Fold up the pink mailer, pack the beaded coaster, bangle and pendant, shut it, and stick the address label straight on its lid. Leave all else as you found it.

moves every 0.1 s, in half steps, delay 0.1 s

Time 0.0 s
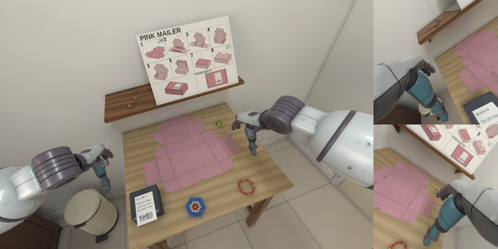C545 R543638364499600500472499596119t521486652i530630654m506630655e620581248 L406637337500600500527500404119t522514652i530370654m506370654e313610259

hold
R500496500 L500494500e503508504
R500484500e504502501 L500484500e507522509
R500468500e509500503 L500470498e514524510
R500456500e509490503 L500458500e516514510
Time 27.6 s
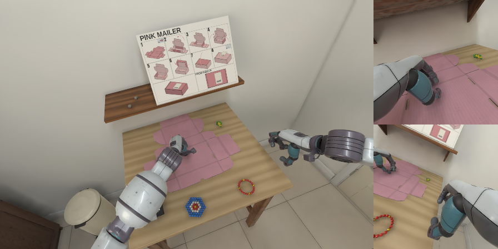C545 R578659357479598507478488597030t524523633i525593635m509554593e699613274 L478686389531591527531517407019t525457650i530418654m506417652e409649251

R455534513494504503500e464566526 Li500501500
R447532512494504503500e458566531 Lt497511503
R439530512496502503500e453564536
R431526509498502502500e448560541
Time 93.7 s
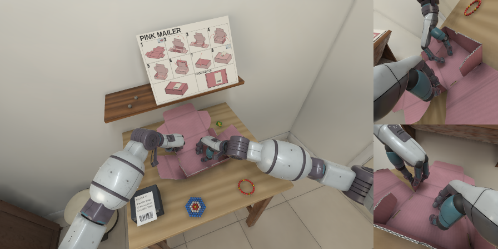C545 R498684378460592499464485592024t525537652i530581654m506583653e637654314 L465674383485592535408500461000t521454653i531435654m506434654e401633255

Rt496497501i500501500 L516512461524502508500
Rm499500501 L516516463521500507500
Rt496496501i500502500 L515520465515500506500
L515526469507500503500
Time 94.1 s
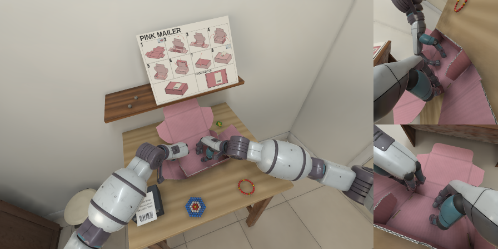C545 R498684378460592499464485592024t525537652i530582654m506583653e637654314 L468676376479583551408500461000t521454652i531436654m506434654e397637244

L512530474502500502500t504484495e492508477
Rt497497501i500499500 L510534476
Rt497499501m500500501 L507530483
Rt497500501i500498500
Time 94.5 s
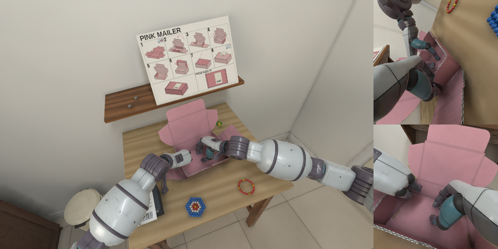C545 R498684378460592499464485592025t525537651i530583654m506583653e637654314 L470680370477580555408500461000t520454653i531436654m506434654e396640239

Lt506483494m500504498
Rt497499501
Rt496498501i500501500
Rt496496501 L500512498t507477491i498515494m500507497
Ri500502500m499500501 L500516498t508474490i498517493
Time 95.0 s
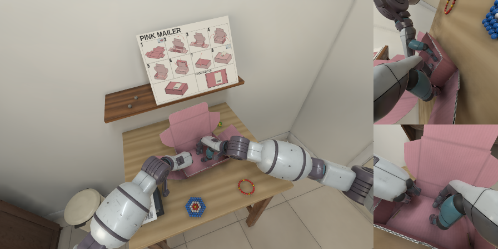C545 R498684378460592499464485592024t525538652i530581654m506584653e637654314 L471682369477580555408500461000t520454653i531436654m506434654e396641238

L500522500t508473489m500508496
L500524502m501508496
Rt497498501i500499500 L498526502
Rm500499501 L496528503m501507497
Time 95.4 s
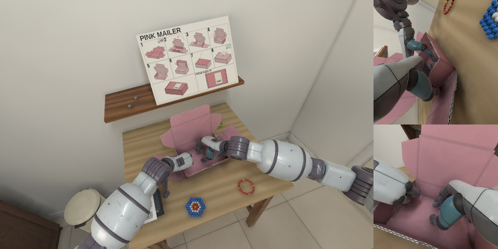C545 R498684378460592499464485592025t525538651i530583654m506584653e637654314 L471683369477580555408500461000t519453652i527436654m505435653e396641237

R496546503t497499501i500498500 L497530505
Rt497498501 L497532505
L497534507
Rt496496501i500501500m499499501 Lt506474490i501518492m501508497
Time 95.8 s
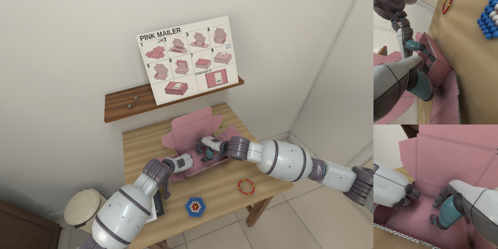C545 R498684377460592500464485592024t525538651i530581654m506584653e637654313 L471685368477580556408501461000t519453652i527436654m506435653e396642237

hold
R496548503t496495502i500502500m499500501 L495532507
hold
R501528504m500500501 L495534507
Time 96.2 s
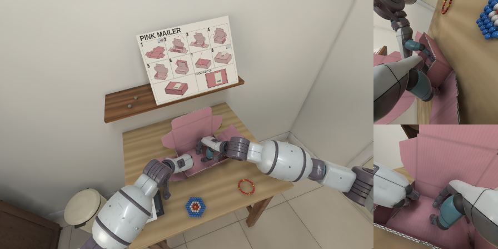C545 R498684377460592500464484592024t525538651i530583654m506584653e637654313 L471685368477580555408501461000t517453652i525436654m506435654e397642237

R507486505t497494502i500501500 L495536507
R513446506498500500500t496491501i500503500m500501501e518472513 L495540507
R519412507501496506500t498493500i500504500m500502500e529456518 L495544507
R526416510502488510500t499496500i500502500
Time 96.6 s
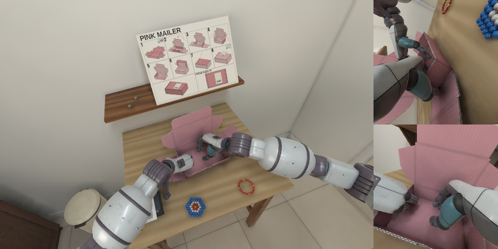C545 R500676377460592499464485592032t522532653i530585654m506585654e638652315 L471685368477580556408501461000t517453652i525437654m506435654e396643236

R533438519504478515500t500496500i500503500m500503500
R538452524507472521500m500503500 L495546507
R541456526508470525500t500496500i500504500m500504500 L495548507
R541454526508470525500m500502500
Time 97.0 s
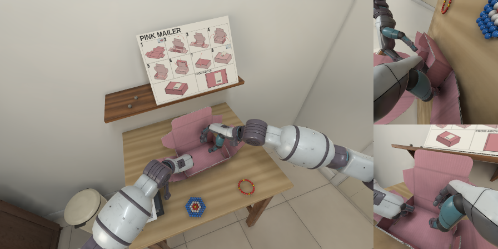C545 R507661380450586497452475584040t521528653i530588654m506589654e649643315 L471685368477580556408501461000t517453652i525437654m506435654e397643236

R539456528508472525500t500496500i500503500m500503500
R534458533506474523500i500502500e537464492
R523466543505478519500t500497500i500502500m500503500
R507474556504484515500i500502500
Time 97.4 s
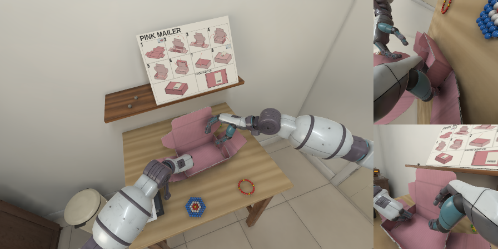C545 R514651384438578491442462572047t521524653i530592655m506592654e660633313 L471685368477580556408501461000t517453652i525437654m506435654e397643236

R487488571
R474502581
R469516584
R470528582e438514532
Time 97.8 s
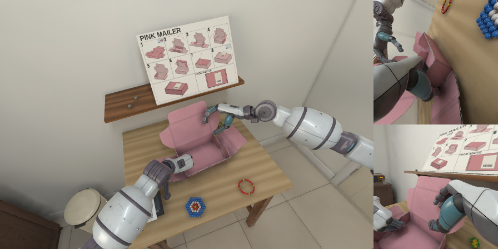C545 R512647397434574489440458568049t521523653i530593655m506592654e653634317 L471685368477580556408501461000t517453652i525437654m506435654e397643236

R472540577m499503501e440516528
R477540560e452514520
R490520526
R511498494t500498500i500502500m499506501
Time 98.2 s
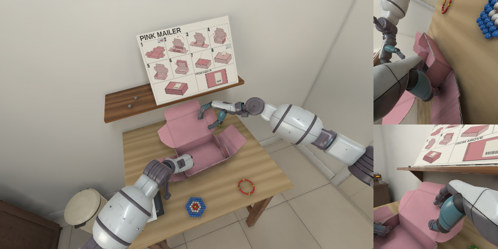C545 R507653410434574488440458568049t521523653i530593655m506592654e641638323 L471685368477580556408501461000t517453652i525437654m506435654e397643236

R540484473497502496500m499507501
R566480467493500495500t500497500i500502500
R586480468491500493500t500495500i500505500m500507500
R594484469489500492500t500497500i500502500m500503499e582456465
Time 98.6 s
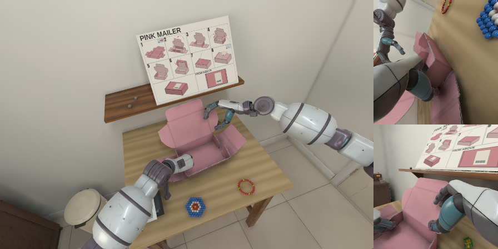C545 R517648403436576488440460569056t521520653i530595655m505598655e650635319 L471685368477580556408501461000t517453652i525437654m506435654e397643236

R597486471488500490500t500495500i500505500m501504499e581452463
R583488475489498492500t500495500i500505500e565462465
R545498489e533482481
R512504502
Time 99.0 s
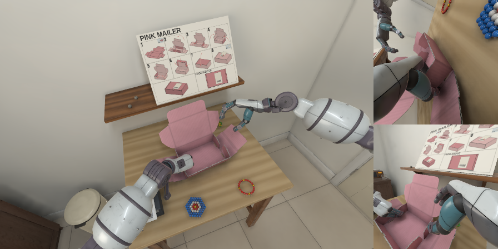C545 R536644396440578483438468572067t521515653i530601655m506603654e666626312 L471685368477580556408501461000t517453652i525437654m506435654e397643236

hold
L493550505
hold
R497506507
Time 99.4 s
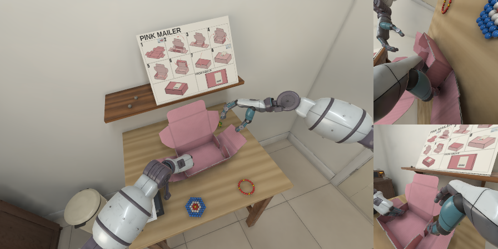C545 R536644396440578482438469572069t521513653i530603655m506603654e667625311 L471685368477579556408501461000t517453652i525437654m506435654e397643236

R495508509
R494512513
hold
hold
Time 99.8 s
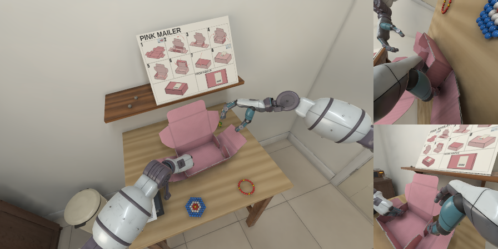C545 R536645396440578482438469572069t521513653i530603655m506603654e667626311 L471685368477579556408501461000t517453652i525437654m506435654e397643236

hold
R527518502487516496500t500499500i500501500
R556528497475530494500
R572530495471536494500t500497500i500503500m500502500
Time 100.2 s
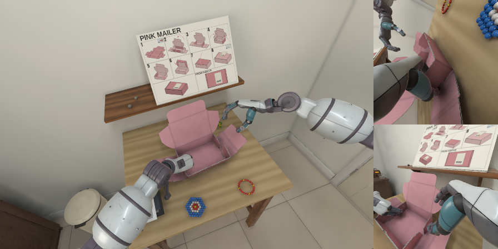C545 R540647396440578482443474578070t521513653i530603655m506603654e668624310 L471685368477580556408501461000t517453652i525437654m506435654e397643236

R570530493471536494500t501499500i500501500m500501500
R568532493470536493500t501497500i500503500m500503500
R566532494470536493500t500499500i500501500m500501500
R566532494470536493500t500496500i500503500m500503500
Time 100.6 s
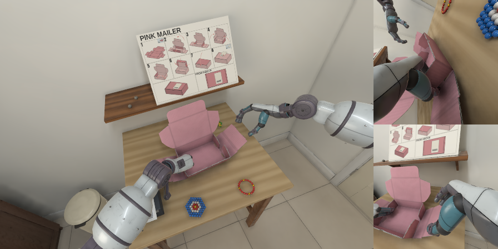C545 R555652393438577481465494593074t522511653i530606655m506605654e680616302 L471685368477579556408501461000t517453652i525437654m506435654e397643236

R562532494470534493500
R536550498470524493500e511484492
R506570501468516493500
R488582502467512493500
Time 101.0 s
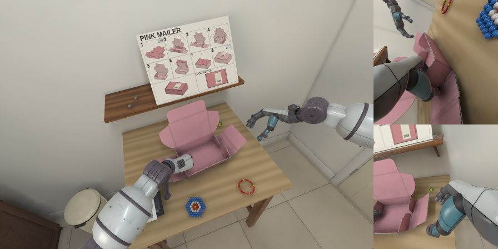C545 R566659391437575479486516598079t521508653i530608655m506608654e687610297 L471685368477579556408501461000t517453652i525437654m506435654e397643236

R486580502467510493500
R484568501473506494500
R479556497483498497500
R468538493498484500500
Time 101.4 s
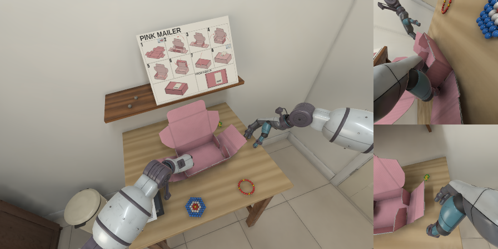C545 R563673389438571467492537593079t521508653i530608655m506608654e681616301 L471685368477579556408501461000t517453652i525437654m506435654e397643236

R460522490507476503500
R471510496507482503500
R488508502
hold
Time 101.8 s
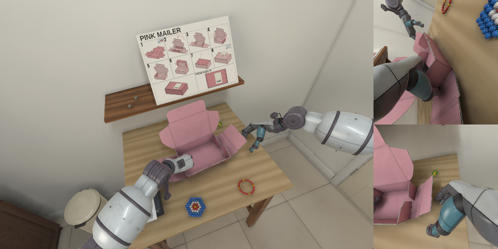C545 R557677386442571461480534592079t521508653i530608655m506608654e677621304 L471685368477580556408501461000t517453652i525437654m506435654e397643236

hold
R491500506514500502500
R484494502529500504500
R479490497535502507500
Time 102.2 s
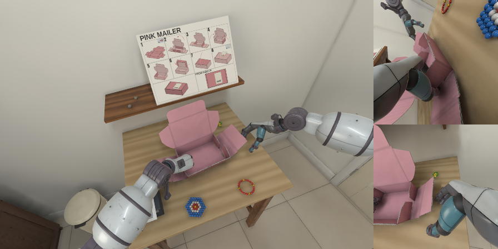C545 R556676386441573466479527594079t521508653i530608655m506608654e678620303 L471685368477580556408501461000t517453652i525437654m506435654e397643236

R479488497536502509500
R480490489536502509500
R477488479534504509500
R473488468532504511500
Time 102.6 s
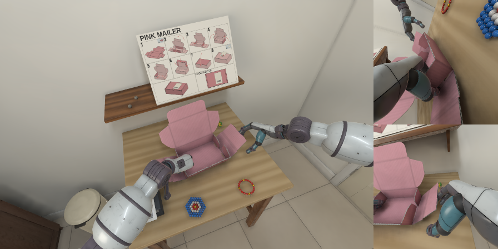C545 R553672384437576488480500598080t521508653i530608655m506608654e683620297 L471685368477579556408501461000t517453652i525437654m506435654e397643236

R470486466532504509500e513526466
R461488472530504495500e497540480
R453488483525506482500e476550500
R448490490525506476500e464552514
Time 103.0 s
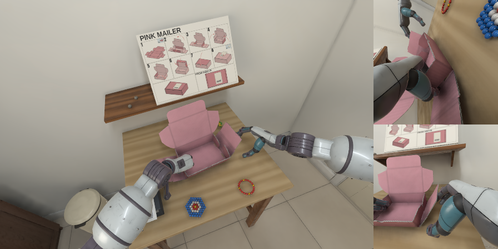C545 R546668378436577507483477596080t521508653i530608655m506608654e685625291 L471685368477579556408501461000t517453652i525437654m506435654e397643236

R448490492525504476500
R446496490524494486500
R444502491524484496500
R450512492525480502500i500501500
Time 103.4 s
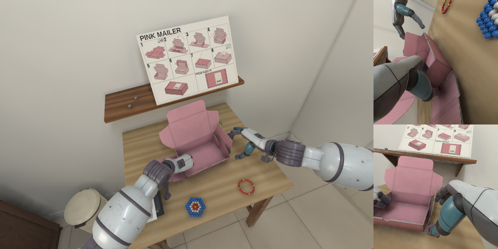C545 R536666375446582521478462590080t521508653i530608655m506608654e678635294 L471685368477579556408501461000t517453652i525437654m506435654e397643236

R461516494525482504500
R466516503520484499500
R465516512515488494500
R465514520512490488500
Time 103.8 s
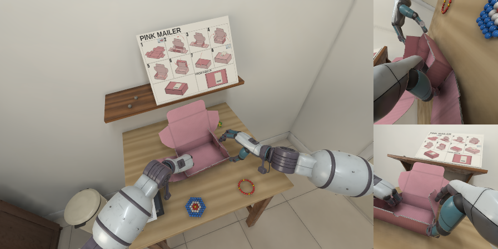C545 R529667374443577528468448579081t521507653i529609654m506608654e674642292 L471685368477579556408501461000t517453652i525437654m506435654e397643236

R467514523508492485500t500502500
R479512520504494489500
Ri501499500
R495510507498500498500
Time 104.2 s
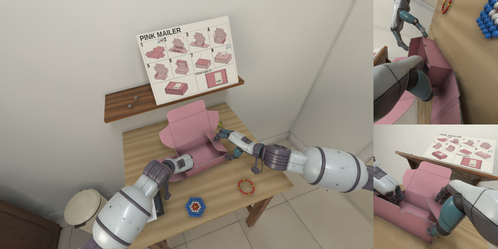C545 R524668376448580530460446574081t521507653i529609654m506608654e670642297 L471685368477579556408501461000t517453652i525437654m506435654e397643236

Rt500502501
hold
R495508507498498498500t501503501
R489512510494490489500
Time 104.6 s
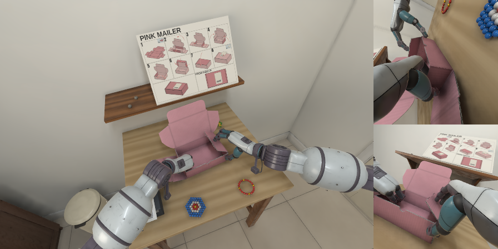C545 R524668376448580530460446575081t521507654i530609654m506608654e669642298 L471685368477579556408501461000t517453652i525437654m506435654e397643236

R480514511490482477500t501500500i501498500
R476514512488476474500t500503500i500496500m500499500e485418571
R475516510483474472500t500505500i500495500m500498500
R479518509481478473500t500505500
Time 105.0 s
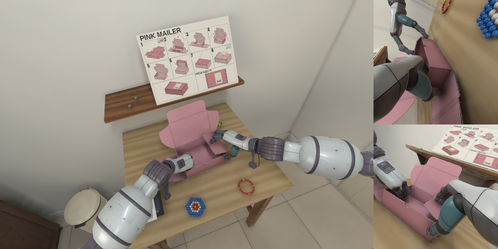C545 R521670376457588519444457571079t522507654i530606654m506607654e667632307 L471685368477579556408501461000t517453652i525437654m506435654e397643236

R479520505483480470500t500506500i500497501m500497501
R478522503485486466500t500505500
R477526506488492463500t500503500i500499500
R477528508484496464500t500502500i500501500
